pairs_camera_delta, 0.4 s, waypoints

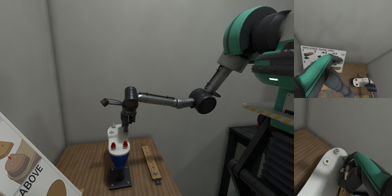R -108 159 698, -3 97 23, -23 -23 95, 5, tips 18 32 107, 19 60 108, 7 45 62, -10 43 56, -22 42 51. L -33 -203 185, -15 48 86, 86 -37 35, 96, tips 15 12 123, 21 -106 124, 4 -106 125, -13 -107 122, -28 -104 102. Base. Camera 494, 2 -97 -24

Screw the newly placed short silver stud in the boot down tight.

R: position x=+0 y=+0 z=-2 rotation rx=+0.0 ry=+15.2 rz=+3.1 grip=-1 thumb thumb_x=+0 thumb_y=+0 thumb_z=+0 index index_x=+0 index_y=+0 index_z=+0 middle middle_x=+0 middle_y=+0 middle_z=+0 ring ring_x=+0 ring_y=-1 ring_z=+0 little little_x=+0 little_y=+0 little_z=+0 | L: position x=-1 y=+0 z=+1 rotation rx=+0.0 ry=+0.0 rz=-0.2 | base forward=+0 left=+0 turn_left=+0.0
